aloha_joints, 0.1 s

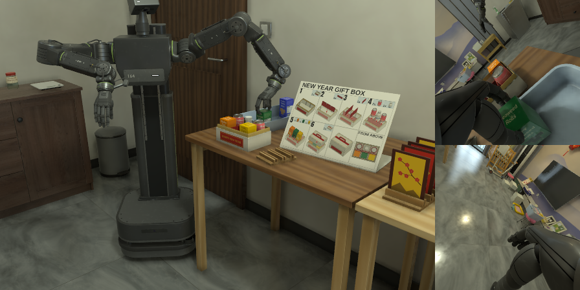R joints 101 35 -108 107 57 -67 83, 555 -90 925, 0 0 -100, 100 0 0, 81, tips 13 -10 103, 18 89 104, 3 90 105, -11 90 102, -24 88 86. L joints 141 50 122 86 45 69 23, 263 569 863, 0 0 -100, -57 82 0, 48, tips 13 -8 104, 20 -69 105, 5 -69 105, -8 -33 55, -18 -33 49. Torso joints 667. Base. Camera 2113 290 1386, -94 3 -35, 4 100 -2
[2.464, 0.868, 2.127, 1.506, 0.780, 1.208, 0.399, 0.60, 0.013, -0.008, 0.104, 0.020, -0.069, 0.105, 0.005, -0.069, 0.105, -0.008, -0.033, 0.055, -0.018, -0.033, 0.049, 1.762, 0.603, -1.885, 1.874, 1.000, -1.177, 1.450, 1.00, 0.013, -0.010, 0.103, 0.018, 0.089, 0.104, 0.003, 0.090, 0.105, -0.011, 0.090, 0.102, -0.024, 0.088, 0.086, 0.667, 0.000, 0.000, 0.000]

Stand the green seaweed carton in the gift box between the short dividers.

[2.464, 0.868, 2.128, 1.506, 0.780, 1.208, 0.399, 0.40, 0.014, -0.020, 0.103, 0.019, -0.062, 0.105, 0.005, -0.063, 0.104, -0.008, -0.033, 0.051, -0.017, -0.033, 0.046, 1.762, 0.604, -1.885, 1.874, 1.000, -1.177, 1.450, 1.00, 0.013, -0.010, 0.103, 0.018, 0.089, 0.104, 0.003, 0.090, 0.105, -0.011, 0.090, 0.102, -0.024, 0.088, 0.086, 0.667, 0.000, 0.000, 0.000]
